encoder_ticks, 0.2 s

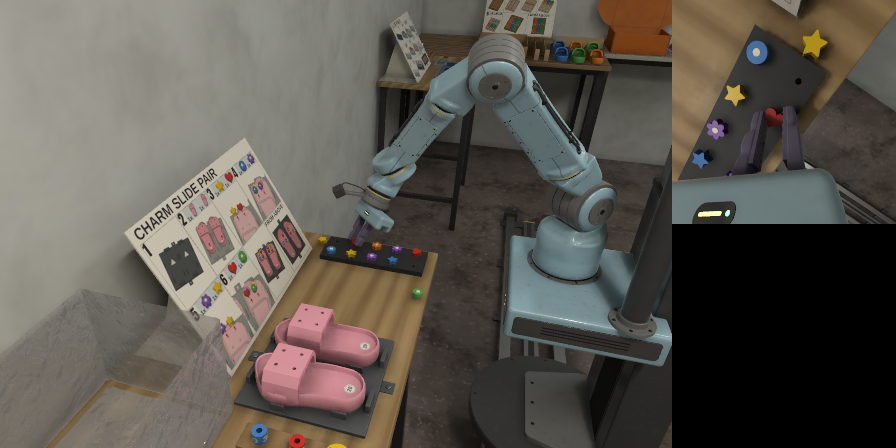R joints -39 37 -40 123 -73 -46 -107, 546 133 27, 37 36 -86, 70 -72 0, 19. Torso joints 403. Base. Camera 272 1150 673, 26 -82 -50, -95 -30 0
1602,2470,1593,3444,1216,1525,835,19,403,0,0,2048

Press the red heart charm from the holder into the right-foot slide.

1602,2470,1593,3444,1216,1525,836,0,403,0,0,2048
